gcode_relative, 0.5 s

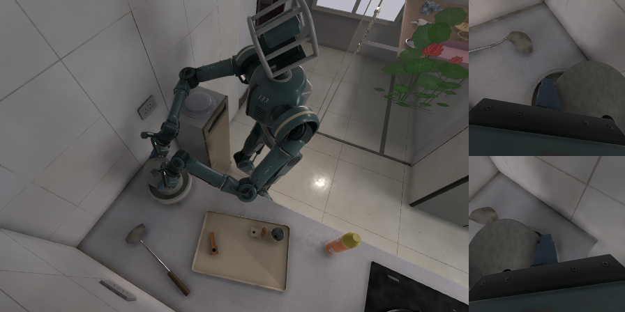R 647 -41 183, 63 1 -78, 7 -100 3, 0. L 641 126 176, 63 1 -78, -1 -100 -3, 0. Base. Camera 468 629 1101, -19 -49 -85, -93 36 0

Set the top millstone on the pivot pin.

T1 G91 G1 X11.7 Y15.1 Z-4.1 A0.0 B-0.2 C17.2 S0.0
T2 G91 G1 X-29.8 Y5.2 Z-2.4 A0.0 B0.2 C17.7 S0.0
